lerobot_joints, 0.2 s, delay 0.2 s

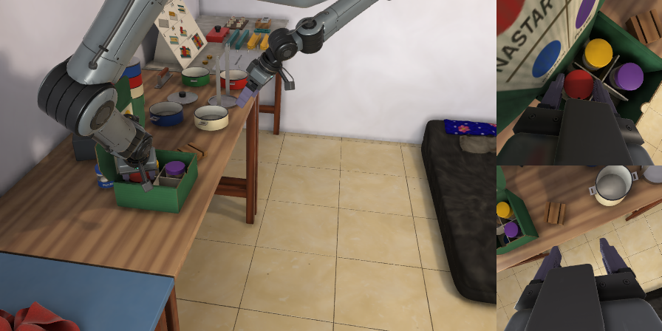R joints -9 58 -59 124 17 -51 48, 291 -212 201, 51 11 -85, 21 -98 0, 76. L joints 15 43 -73 88 -2 -23 46, 381 158 73, 46 -35 -82, -62 -79 0, 56. Torso joints 690. Base. Camera -506 837 775, 51 -68 -53, -80 -60 0
{"right_j1.pos": -9.2, "right_j2.pos": 57.8, "right_j3.pos": -58.7, "right_j4.pos": 124.2, "right_j5.pos": 17.3, "right_j6.pos": -51.5, "right_j7.pos": 48.2, "right_grip.pos": 81, "left_j1.pos": 15.0, "left_j2.pos": 42.8, "left_j3.pos": -73.0, "left_j4.pos": 87.9, "left_j5.pos": -2.3, "left_j6.pos": -23.1, "left_j7.pos": 45.8, "left_grip.pos": 60, "t1.pos": 689.6, "forward.pos": 0.0, "left.pos": 0.0, "turn_left.pos": 0.0}

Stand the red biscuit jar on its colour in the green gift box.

{"right_j1.pos": -9.2, "right_j2.pos": 57.8, "right_j3.pos": -58.7, "right_j4.pos": 124.2, "right_j5.pos": 17.3, "right_j6.pos": -51.4, "right_j7.pos": 48.2, "right_grip.pos": 81, "left_j1.pos": 14.9, "left_j2.pos": 42.3, "left_j3.pos": -73.1, "left_j4.pos": 87.0, "left_j5.pos": -2.1, "left_j6.pos": -22.6, "left_j7.pos": 45.6, "left_grip.pos": 76, "t1.pos": 689.6, "forward.pos": -0.1, "left.pos": 0.2, "turn_left.pos": 0.0}
